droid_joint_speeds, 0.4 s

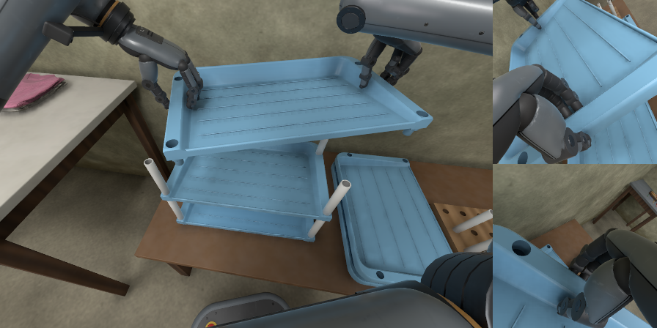R joints 103 90 -88 113 83 -115 127, 522 -400 992, 0 -1 -100, -2 -100 1, 30, tips 17 21 123, 25 67 125, 6 67 125, -14 42 56. L joints 67 54 -29 107 109 -89 -22, 511 64 995, 0 -1 -100, 1 100 -1, 30, tips 17 -24 123, 26 -71 124, 6 -71 124, -15 -70 121. Torso joints 475. Base. Head -10 50. Camera 126 -14 1225, 63 -11 -77, -17 -98 0

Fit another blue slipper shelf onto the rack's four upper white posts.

[0.24, -0.03, -0.25, 0.09, 0.17, -0.01, 0.24, 0.84, 0.000, 0.000, 0.000, 0.000, 0.000, 0.000, 0.000, 0.000, 0.000, 0.000, 0.000, 0.000, 0.01, -0.04, 0.00, -0.20, 0.05, -0.12, -0.28, 0.85, 0.000, 0.000, 0.000, 0.000, 0.000, 0.000, 0.000, 0.000, 0.000, 0.000, 0.000, 0.000, 0.000, 0.000, 0.000, -0.002, 0.00, 0.00]
